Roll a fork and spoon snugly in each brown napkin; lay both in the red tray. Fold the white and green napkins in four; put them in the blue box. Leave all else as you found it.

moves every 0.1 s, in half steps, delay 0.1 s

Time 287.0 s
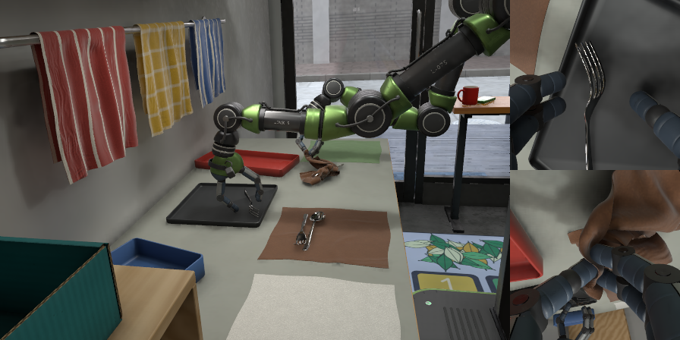C519 R539615607485579440592490463000t500494645i512505648m488507647e644596615 L487621528540592501409539490052t500538645i512468647m488469647e566563516

L511464502502498516500
L509464502502498516500
L509464502501498514500
L508466500501500514500
L506474501
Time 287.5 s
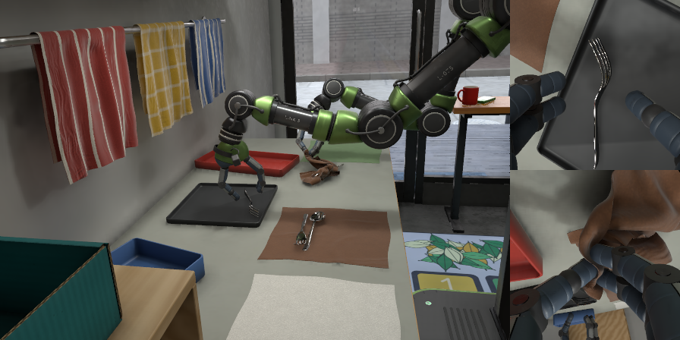C519 R539615607485579440592490463000t500494645i512505648m488507647e644596615 L488614528529596502405529489048t500534645i512468647m488468647e573570515

hold
hold
hold
hold
R507490494504500501500 L516494500505500503500
R511478485508502500500 L533488500508502508500
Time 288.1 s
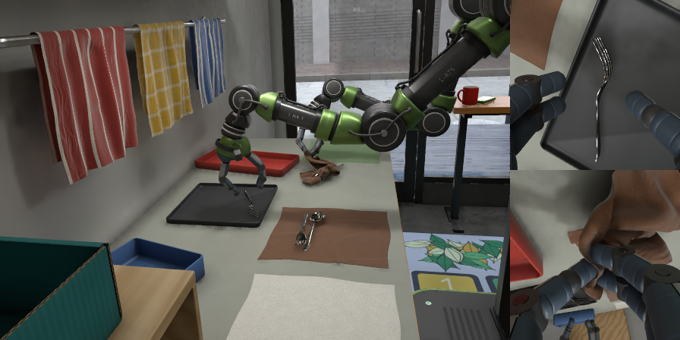C519 R539615607485579440592490463000t500494645i512505648m488507647e644596615 L488611528526597503404526490048t500534645i512468647m488468647e574572515

R515468478513502501500 L545482498511502512500
R517466477513502501500 L547480499513502513500
R517466477515502501500 L547480499513502511500
R515468478513502501500 L547480499515504511500
R515468476513502501500 L547480499513504511500
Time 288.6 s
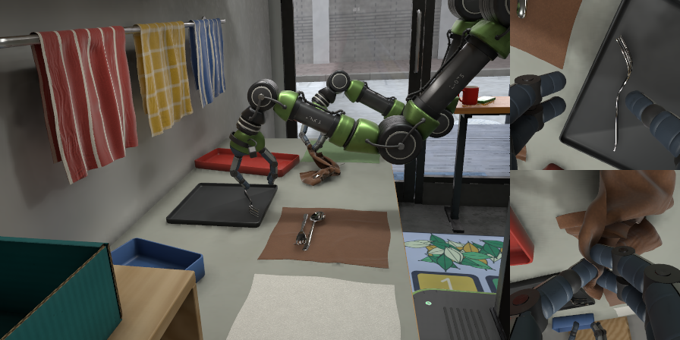C519 R542608603484584448592494461000t500494645i512505647m488507647e646596613 L496607528518598511402519493048t500534645i512468647m488468647e583579512

R515466476513502501500 L547480499513504511500
R515466476515504501500 L547480499513504511500
R515466476515504501500 L547480499515504511500
R515466478513502501500 L547482499515502511500
R515466478513502501500 L545482500515502511500
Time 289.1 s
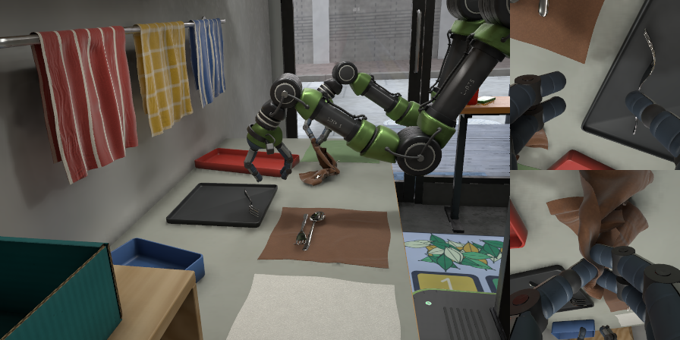C519 R544601597482588457591498458000t500494645i512505647m488507647e646596611 L505603527510597520401511497048t500534645i512468647m488468647e593586509

R514464482513502501500 L543486500514504507500
R511462487511502502500 L540490503515506503500
R510462489511500502500 L540494503516506500500
R510462491511500504500 L538496503518508500500
R510462491511500504500 L538496503518508498500
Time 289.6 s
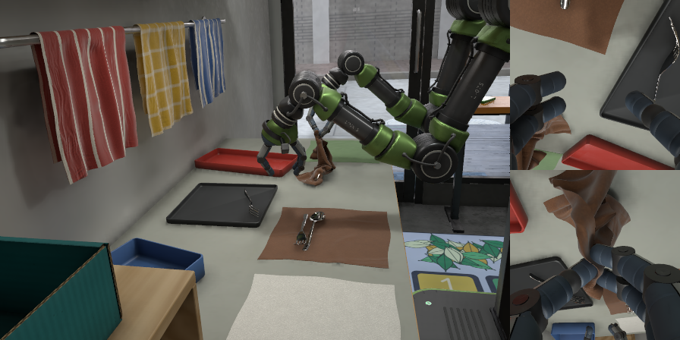C519 R547593594480591465591503458000t500494645i512505647m488507647e644596609 L514601527507595531400507501048t500534645i512468647m488468647e601590506

R510462491511500504500 L538496503518508498500
R510462491511500502500 L538496503518506498500
R510462491511500502500 L538496503518506500500
R510462491511500502500 L535496502516506500500
R508462492511500504500 L536496504516508500500
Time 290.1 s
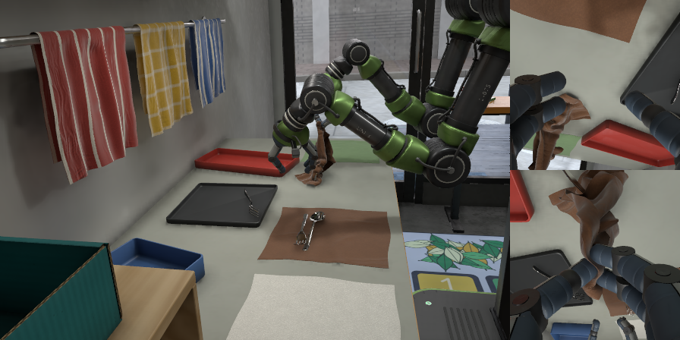C519 R548585592479594472590508458000t500494645i512505647m488507647e640595608 L521600528509590542400507507048t500534645i512468647m488468647e607593503

R508462492511500504500 L538494503518508498500
R510462491511500504500 L538496503518508498500
R510460491511500504500 L538496503518506498500
R510462491511500504500 L538496503516506500500
R510462491511500502500 L538496503518506500500
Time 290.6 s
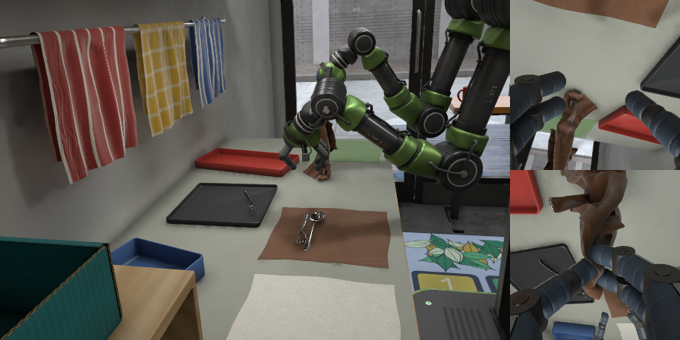C519 R550577590476595480590514459000t500494645i512505647m488507647e636593605 L528598528512584553401507513048t500534645i512468647m488468647e613595502

R509464494509500502500 L536496504516508500500
R507474496506500501500 L525496502512506499500
hold
hold
hold
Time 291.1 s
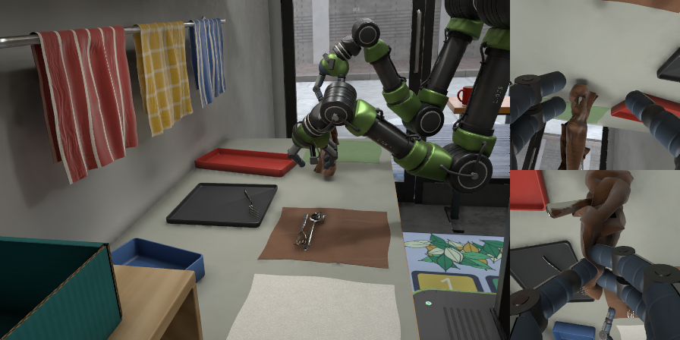C519 R551571588475596485590517460000t500494645i512505647m488507647e631591603 L534597528515579560402505517048t500534645i512468647m488468647e618596500

hold
R502502501500500502500
hold
L501502504
hold
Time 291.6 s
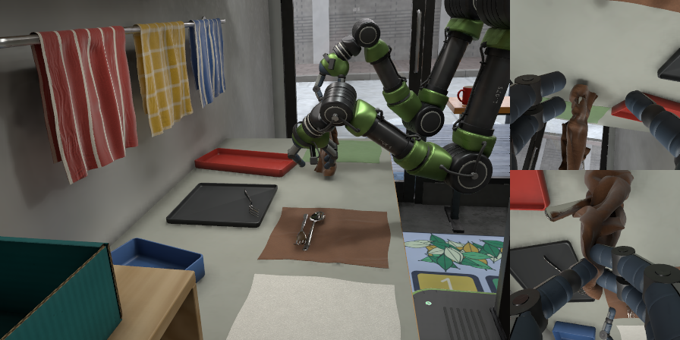C519 R551571588475596485590517460000t500494645i512505647m488507647e631591602 L534597528515579560402505517048t500534645i512468647m488468647e618596500

hold
hold
hold
hold
hold
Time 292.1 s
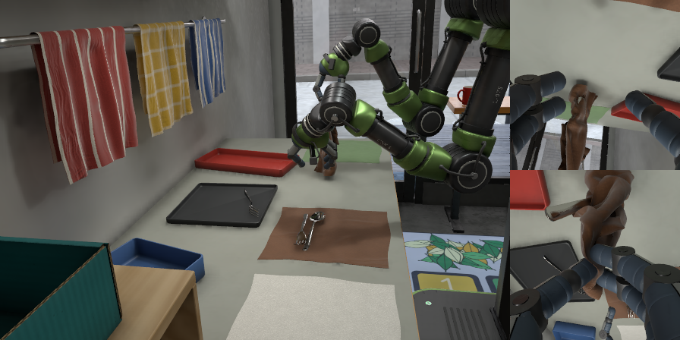C519 R551571588475596485590518460000t500494645i512505647m488507647e631592602 L533598529515579560402506517048t500534645i512468647m488468647e618596500

hold
R507492513
R513484522500500502500
R517478527501500504500
R519478528
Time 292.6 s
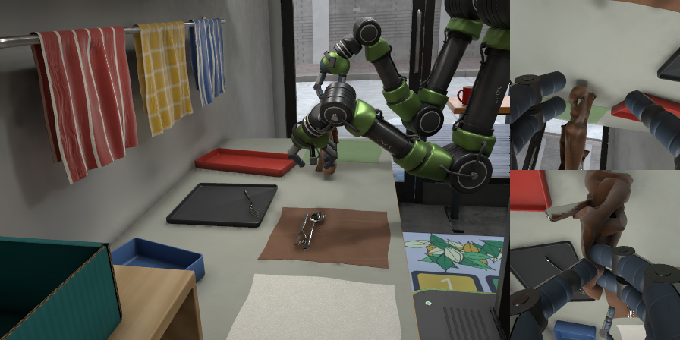C519 R552569590474595485590518460000t500494645i512505647m488507647e631591603 L533598529515579560402506517048t500534645i512468647m488468647e618596500

R520478530501502504500
R520478530501502504500
R518484531
R518492533
R516498533
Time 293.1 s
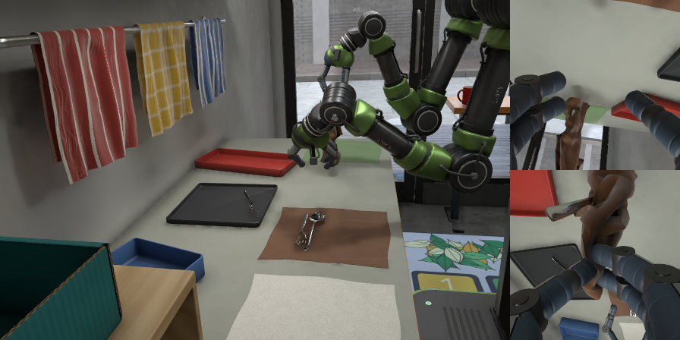C519 R555565595472595486589521459000t500494645i512505647m488507647e630591605 L533598529515579560402506517048t500534645i512468647m488468647e618596500

R515502536
R514502534
R514504532
R509512522498500499500
R505524511497498497500
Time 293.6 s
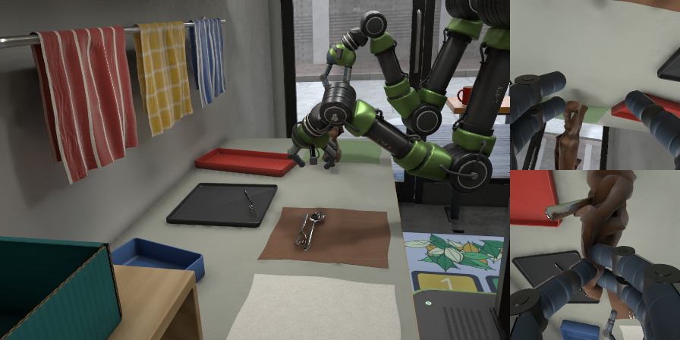C519 R558565602472595486589521459000t500494645i512505647m488507647e632592607 L533598529515579560402506517048t500534645i512468647m488468647e618596500

R502534501495498495500
R501538498494498493500
R499538496494498493500
R498538492494498493500
R497534480494498493500
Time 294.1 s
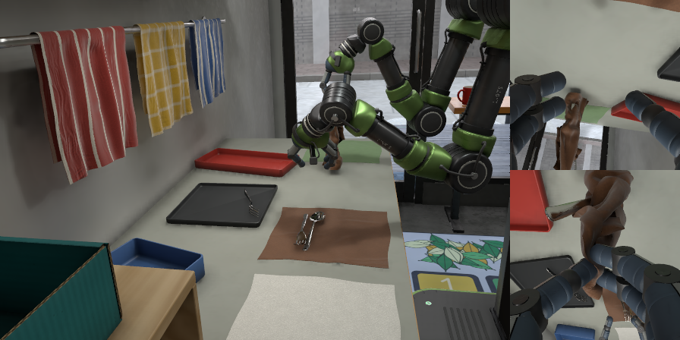C519 R558572601476595482590515460000t500494645i512505647m488507647e636593608 L533597529515579560402506517048t500534645i512468647m488468647e618596500

R496528466493496496500
R493524454493496496500
R492522448493494496500
R492522448493494496500
R492522448493494496500
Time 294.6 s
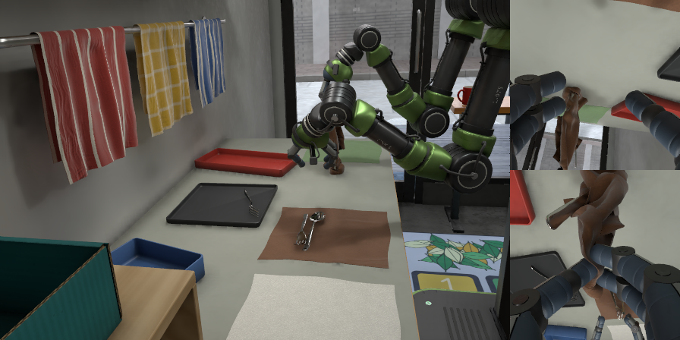C519 R556577593480595477592510462000t500494645i512505647m488507647e638594607 L533597529515579560402506517048t500534645i512468647m488468647e618596500

R492522448493496496500
R494524448493496496500
R494532448493496496500
R494540450491494496500
R494546450491494496500
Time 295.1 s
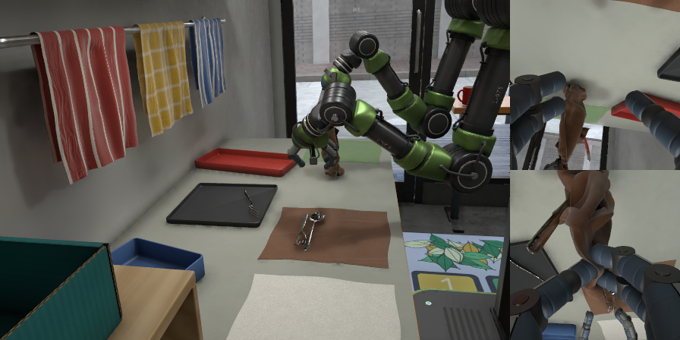C519 R554582581484595472593505464000t500494645i512505647m488507647e638594604 L533598529515579560402506517048t500534645i512468647m488468647e618596500

R495550452491494496500
R497550451493494496500
R497550451493494496500
R494550450493494497500
R495550452493496497500
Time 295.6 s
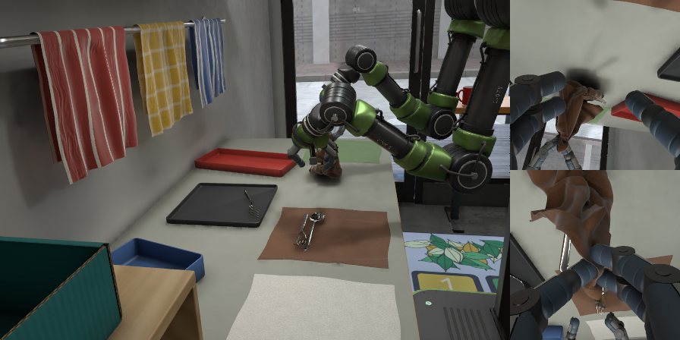C519 R553592571489594466595500468000t500494645i512505647m488507647e641595603 L533597529515579560402506517048t500534645i512468647m488468647e618596500

R499550463493496497500
R504550474494498499500
R506550482494500501500
R507550486494500501500
R507550486494500501500
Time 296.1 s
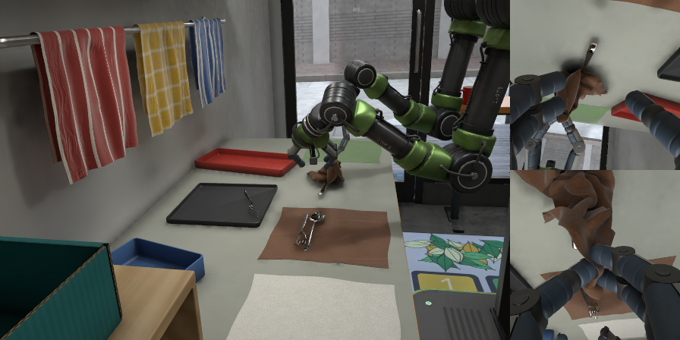C519 R553602563491592462595497470000t500494645i512505647m488507647e646596603 L533598529515579560402506517048t500534645i512468647m488468647e618596500

R505550486494500501500
R505550486
R505548488496500501500
R504534493
R505520497
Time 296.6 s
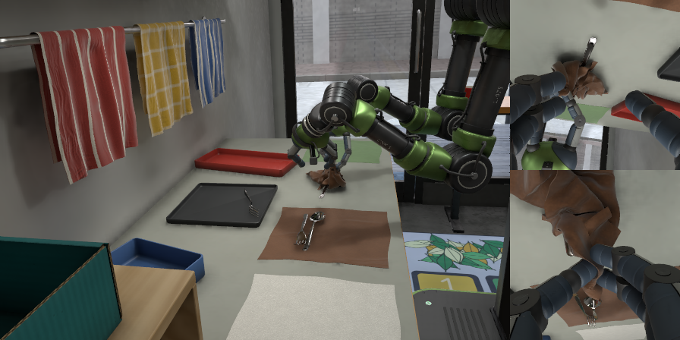C519 R553612560490591460595497470000t500494645i512505647m488507647e651597604 L533598529515579560402506517048t500534645i512468647m488468647e618596500

hold
hold
hold
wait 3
R506494517 L504508507497498503500m500501500
R513488530498502500500 L505514511493496506500t500496500i500503500m500504500
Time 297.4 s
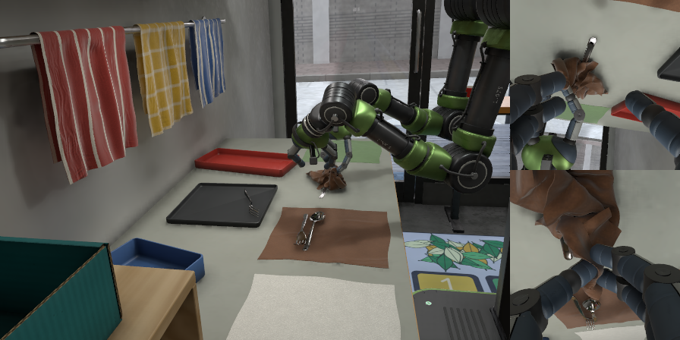C519 R554614560490591459595497470000t500494645i512505647m488507647e652597605 L533598529515579560402505517048t500534645i512468647m488468647e618596500

R518484541 L506518517491494506500t500497500m500503500
R519482545 L508518519490494509500t500496499i500504499m500504499
R519482545 L507520519490494509500t500488497i500510498m500509498
R518482543500502498500 L506522517490494509500t500496500i500504500m500503500
R516490541 L507522519490494509500t500500501i500500501m500500501
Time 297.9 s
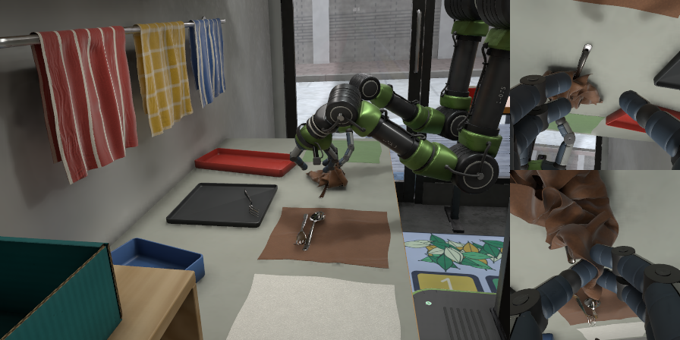C519 R557610567489590458595497469000t500494645i512505647m488507647e655598606 L534601532508583555401501513034t500526644i512475645m488475646e622597502

R512498540 L507522521490494509500t500497500i500503500m500504500
R509506539501502498500 L507522523490494509500t500500501i500501500m500501500
R509508537 L508522525490494509500t500494499i500505499m500505499
R509508537500504498500 L508522525490494509500t500501500i500500501m500501500
R507506537 L508522525490494509500t500495499i500504499m500505499
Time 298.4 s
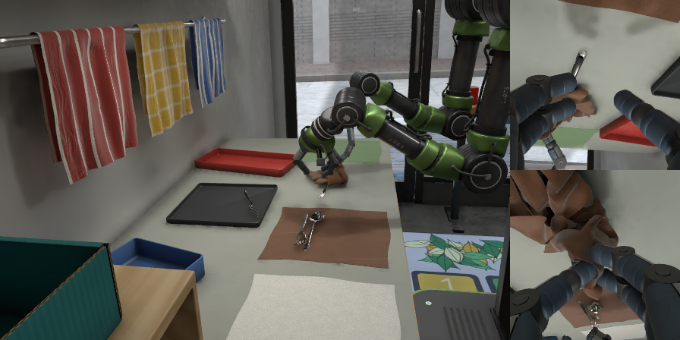C519 R559609575490591459595496468000t500494645i512505647m488507647e658598608 L535606535501587549400496509029t500523644i512477646m488478646e628598503

R507506537 L507524523490494509500t500499501i500501501m500501501
R507508537500502500500 L507522523490494511500t500497500i500503500m500502500
R509508537500504500500 L508522525490494511500t500500501m500501501
R509508537 L508522525490494511500t500498500i500503500m500503500
R509508537500504498500 L508522525490496509500t500491497i500507498m500507498
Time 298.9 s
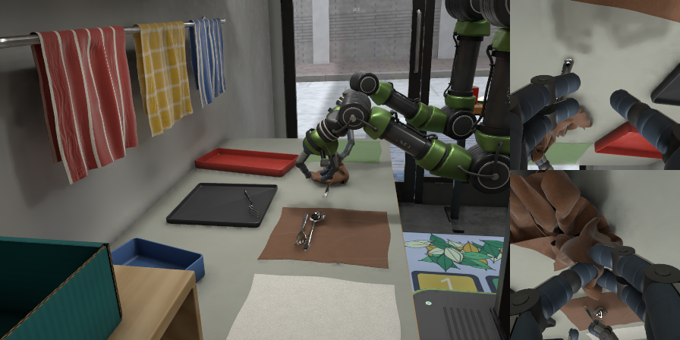C519 R560611582489590459594495466000t500494645i512505647m488507647e660598608 L536610540493590543401490505024t500521645i512480646m488480646e634598503

R506508535 L507522523490496509500t500499500i500501500m500501500
R506506525 L504516518t500494498i500505498m500505498
R504504516 Lt500503502i500498501m500498501
L503504505t500499500i500501500m500501500
Lt500496499i500504499m500504499
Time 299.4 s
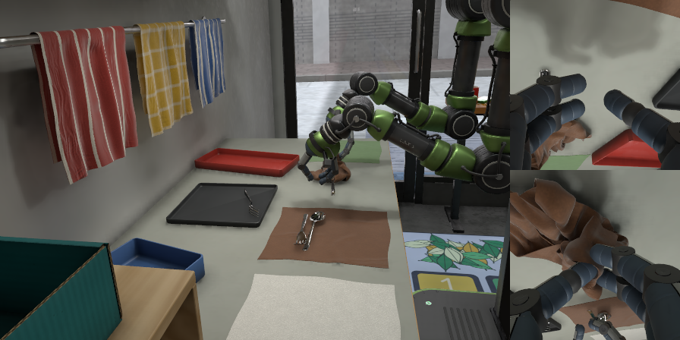C519 R561611587490590459593494464000t500494645i512505647m488507647e662598609 L536614543488592538401486504015t500517644i512484645m488484645e638598502

Lt500502501i500498501m500498501
hold
hold
hold
hold
hold
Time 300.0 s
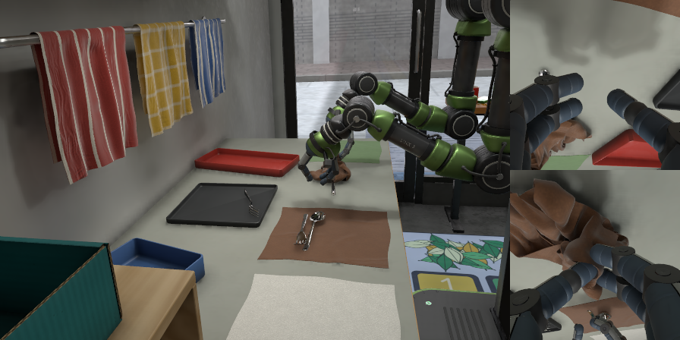C519 R561611587490590459593494464000t500494645i512505647m488507647e662598609 L537614543488592538401486504020t500519645i512482647m488482647e638598502

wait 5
L511506514496502501500
L520512524492504502500
L528518532490506502500
L531518534490506502500
L531518536490506500500
L531518536490506500500
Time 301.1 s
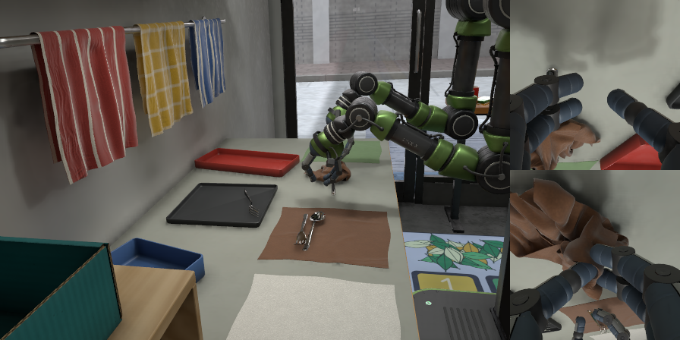C519 R561611587490590459593494464000t500494645i512505647m488507647e662598609 L540616547488593534401485507020t500519645i512482647m488482647e640598501

L531520536490506500500
L531520534490506502500
L522522524492506502500
L513526513
L506530507
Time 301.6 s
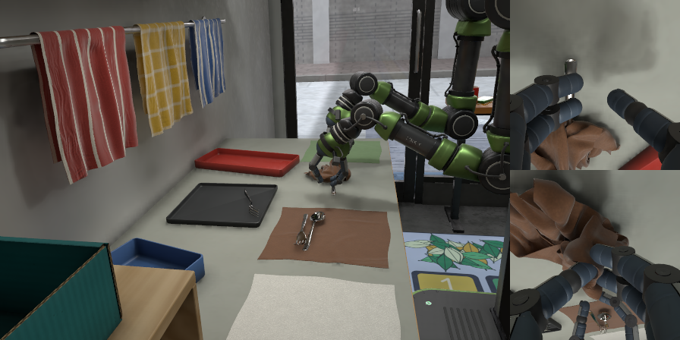C519 R561611587490590459593494464000t500494645i512505647m488507647e662598609 L546620553489595528402485512020t500519645i512482647m488482647e642598500

L503530503
L503524503
L502518501
L502512501
L502510501
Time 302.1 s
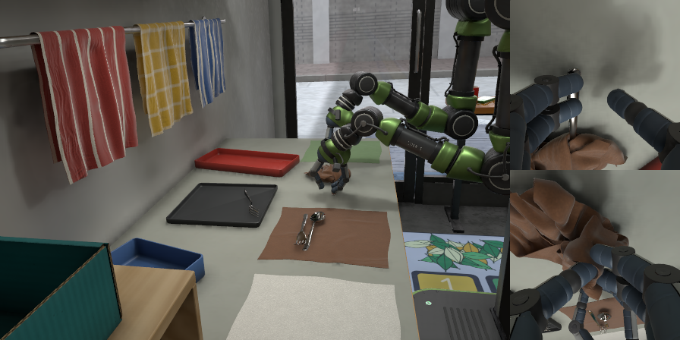C519 R561611587490590459593494464000t500494645i512505647m488507647e662598609 L546625554489596527402485513020t500519645i512482647m488482647e643598499

L502510501
L502510501
L502510501
hold
hold
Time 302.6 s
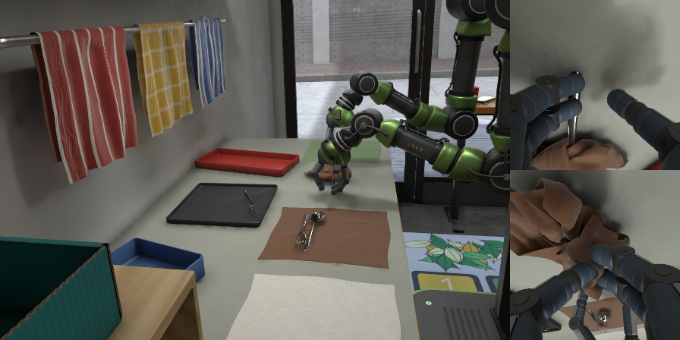C519 R561611587490590459593494464000t500494645i512505647m488507647e662598609 L546626554489596527402485513019t500519645i512483646m488482647e644598499

Li500497502
hold
Li500496503
hold
R500502502 L502508500i500495503
R499504502 L501508496
R497506505 L500508490i500494503
R495506505 L499508486
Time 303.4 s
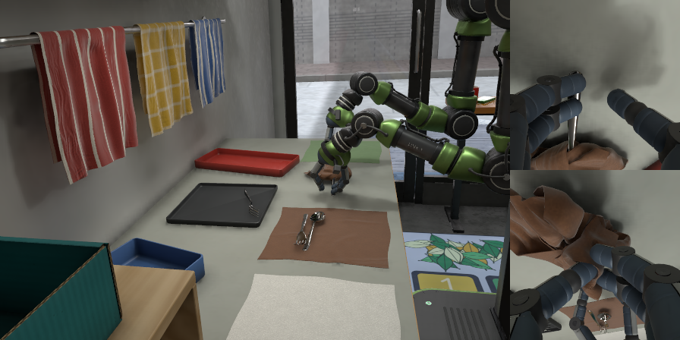C519 R561612587490590459593494464000t500494645i512505647m488507647e661598609 L546626553489596527402485513018t500519645i512484646m488482647e644598499

R495506505500498500500 L498508484i500493503
L500508484
R497504503 L500508484i500492502
R495504503 L500508484
R495506505500500502500 L500508484i500491502
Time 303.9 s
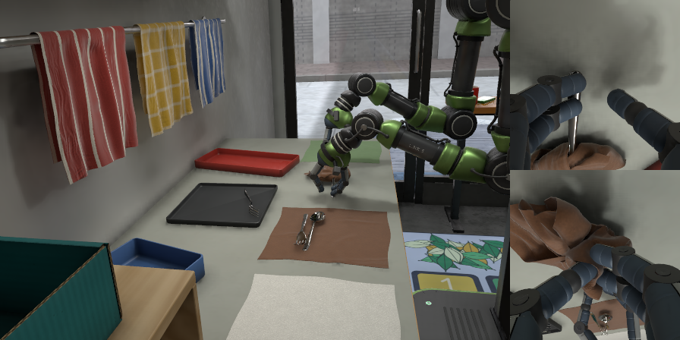C519 R560612588490590459594494465000t500494645i512505647m488507647e661598609 L546626550489595528402485513018t500519645i512484646m488482647e645598499

R495506505500498502500 L500508484i500491503
R497506505 L500508484
R497506505 L500508484
R495506505 L500510484
L500510484
